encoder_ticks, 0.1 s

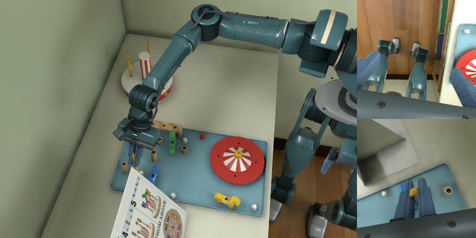R joints 93 86 -103 78 -83 54 -12, 476 -597 954, 45 0 -89, 3 -100 1, 7. L joints 100 8 -85 102 -79 94 -85, 349 -47 1060, 0 0 -100, 0 -100 0, 110. Torso joints 415. Base. Camera 877 -272 1870, -53 -24 -82, -40 91 -1
3112,3024,875,2936,1100,2667,1916,7,3186,2140,1075,3210,1149,3113,1078,110,415,0,0,2048

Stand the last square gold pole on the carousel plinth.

3114,3032,878,2942,1099,2672,1914,0,3187,2140,1075,3211,1149,3113,1079,110,415,0,0,2048
